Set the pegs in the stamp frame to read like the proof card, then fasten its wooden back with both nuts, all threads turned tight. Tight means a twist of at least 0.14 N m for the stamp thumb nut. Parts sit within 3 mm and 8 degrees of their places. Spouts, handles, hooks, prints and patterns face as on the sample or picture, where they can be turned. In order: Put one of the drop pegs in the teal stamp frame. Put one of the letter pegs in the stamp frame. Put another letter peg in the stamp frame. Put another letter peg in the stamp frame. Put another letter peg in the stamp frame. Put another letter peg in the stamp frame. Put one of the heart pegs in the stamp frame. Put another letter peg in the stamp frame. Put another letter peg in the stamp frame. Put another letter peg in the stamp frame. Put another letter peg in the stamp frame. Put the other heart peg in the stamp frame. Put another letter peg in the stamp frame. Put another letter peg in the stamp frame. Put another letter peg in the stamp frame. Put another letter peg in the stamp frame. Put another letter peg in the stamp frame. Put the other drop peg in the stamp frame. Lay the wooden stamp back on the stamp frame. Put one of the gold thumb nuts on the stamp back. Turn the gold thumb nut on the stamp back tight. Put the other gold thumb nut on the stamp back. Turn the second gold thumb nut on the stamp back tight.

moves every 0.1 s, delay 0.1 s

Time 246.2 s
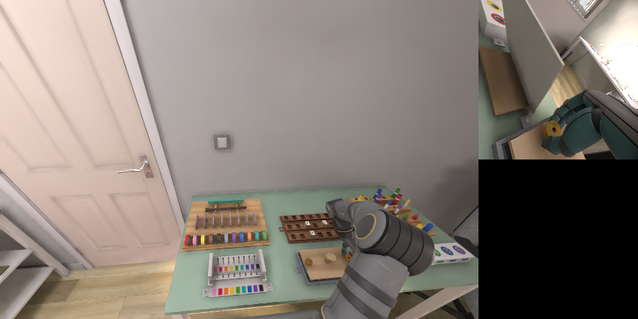C533 R606667332500600501542500409020t511521605i518553605m503554605e568574295

R499499501499552500500t503516496
R499499501499530501500i499489497
hold
hold
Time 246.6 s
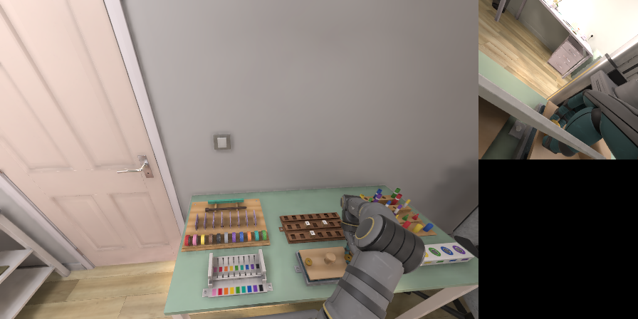C533 R605667332500600500480500402020t512522604i518554606m503554605e574583298

hold
hold
Rt501508498i500494498m500497499
R500500500500499499500t499500500i500499500m500499500
R500500500500497499500t500499500i500501500m500501500
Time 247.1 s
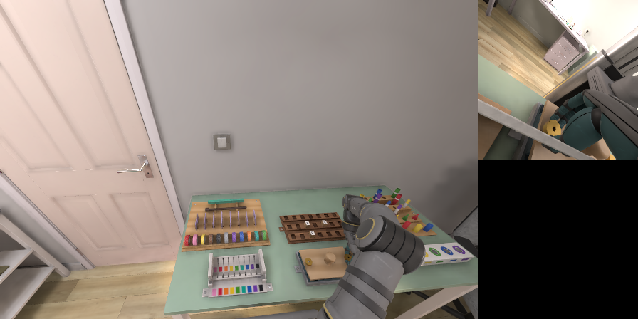C533 R605667332500600500477499403020t512521605i518554606m503554605e574583299

R500500500500494500500t500499500i500502500m500502500
R500500501500486500500t500498500i500502500m500503500
R500500501500475500500t500498500i500503500m500503500
R500499500501457500500t501494500i500507500m500507500
